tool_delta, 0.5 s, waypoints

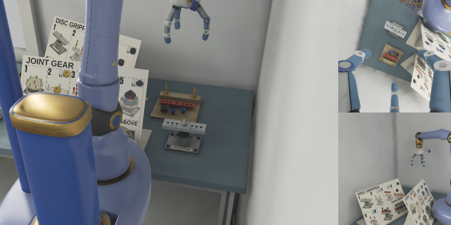R 54 491 1148, 0 100 -1, -97 0 26, 113, tips 0 -66 147, 55 32 147, -55 32 147. Base. Camera 860, 1 56 83, 100 -2 0

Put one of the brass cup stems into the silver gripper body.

R423540591500499507463t500514500i481488500m519489500 B500500500
